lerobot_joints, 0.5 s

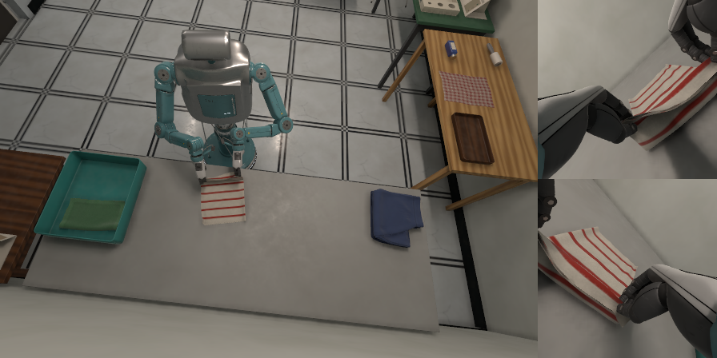R joints 42 15 -43 107 8 -92 43, 527 -87 875, 3 0 -100, 100 3 3, 1, tips 16 39 123, 21 55 124, 4 55 125. L joints 48 29 -64 120 -2 -89 68, 506 99 891, 30 2 -95, -95 -1 -30, 0, tips 16 -42 122, 20 -56 125, 4 -55 124. Torso joints 291. Base. Camera 1087 160 2195, -38 8 -92, 6 100 6
{"right_j1.pos": 41.5, "right_j2.pos": 15.0, "right_j3.pos": -43.0, "right_j4.pos": 106.7, "right_j5.pos": 8.1, "right_j6.pos": -92.0, "right_j7.pos": 43.4, "right_grip.pos": 1, "right_thumb_x.pos": 16.3, "right_thumb_y.pos": 39.3, "right_thumb_z.pos": 123.1, "right_index_x.pos": 20.9, "right_index_y.pos": 55.0, "right_index_z.pos": 124.5, "right_middle_x.pos": 4.5, "right_middle_y.pos": 54.8, "right_middle_z.pos": 124.6, "left_j1.pos": 47.6, "left_j2.pos": 29.2, "left_j3.pos": -64.4, "left_j4.pos": 120.2, "left_j5.pos": -2.2, "left_j6.pos": -89.0, "left_j7.pos": 67.8, "left_grip.pos": 0, "left_thumb_x.pos": 16.4, "left_thumb_y.pos": -42.0, "left_thumb_z.pos": 122.4, "left_index_x.pos": 20.2, "left_index_y.pos": -56.2, "left_index_z.pos": 124.8, "left_middle_x.pos": 4.1, "left_middle_y.pos": -55.2, "left_middle_z.pos": 124.3, "t1.pos": 290.8, "forward.pos": 0.0, "left.pos": 0.0, "turn_left.pos": 0.0}

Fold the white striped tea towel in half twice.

{"right_j1.pos": 44.5, "right_j2.pos": 13.7, "right_j3.pos": -41.9, "right_j4.pos": 103.2, "right_j5.pos": 9.4, "right_j6.pos": -91.7, "right_j7.pos": 41.9, "right_grip.pos": 0, "right_thumb_x.pos": 17.5, "right_thumb_y.pos": 53.4, "right_thumb_z.pos": 117.8, "right_index_x.pos": 20.1, "right_index_y.pos": 45.6, "right_index_z.pos": 120.7, "right_middle_x.pos": 3.9, "right_middle_y.pos": 51.3, "right_middle_z.pos": 122.1, "left_j1.pos": 50.5, "left_j2.pos": 28.0, "left_j3.pos": -60.9, "left_j4.pos": 117.0, "left_j5.pos": 4.9, "left_j6.pos": -89.1, "left_j7.pos": 64.8, "left_grip.pos": 0, "left_thumb_x.pos": 17.2, "left_thumb_y.pos": -54.1, "left_thumb_z.pos": 117.3, "left_index_x.pos": 20.0, "left_index_y.pos": -46.8, "left_index_z.pos": 121.4, "left_middle_x.pos": 4.8, "left_middle_y.pos": -52.4, "left_middle_z.pos": 122.6, "t1.pos": 290.8, "forward.pos": -0.2, "left.pos": 0.0, "turn_left.pos": 0.0}
